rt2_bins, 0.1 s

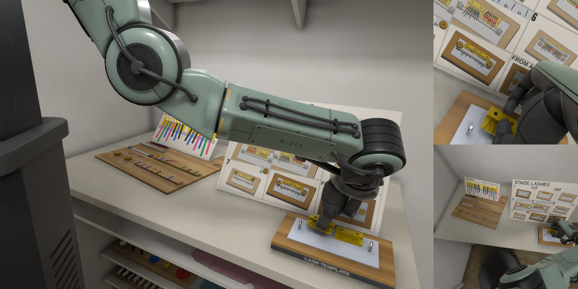R 138 -545 39, 12 16 -98, 79 -62 0, 3, tips 23 39 129, 24 69 131, 8 54 76, -14 52 67. Base. Camera -353 -259 384, 94 -8 -32, -8 -100 3

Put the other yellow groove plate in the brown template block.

0 128 128 127 128 128 128 255 128 128 128 128 128 128 128 128 128 128 128 128 128 128 128
